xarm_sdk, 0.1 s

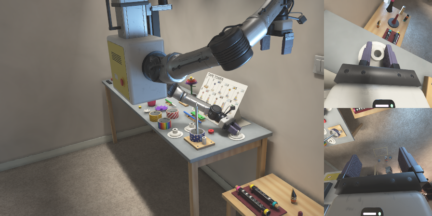R 387 -473 607, 0 0 -100, 0 -100 0, 94. L 562 -45 41, 33 -83 -45, -93 -36 0, 30. Base. Camera -429 -1286 834, 36 85 -37, 91 -41 -7
right.set_servo_cartesian([387.1, -472.6, 607.3, 180.0, 0.0, 0.1])
right.set_gripper_position(850)
left.set_servo_cartesian([562.4, -44.7, 40.9, -179.5, -63.2, -69.0])
left.set_gripper_position(274)
base.move(0.0, 0.0, 0.0)

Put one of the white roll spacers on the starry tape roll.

left.set_servo_cartesian([562.4, -44.7, 47.9, -179.4, -63.2, -69.1])
left.set_gripper_position(221)
base.move(-0.1, 0.0, 0.0)
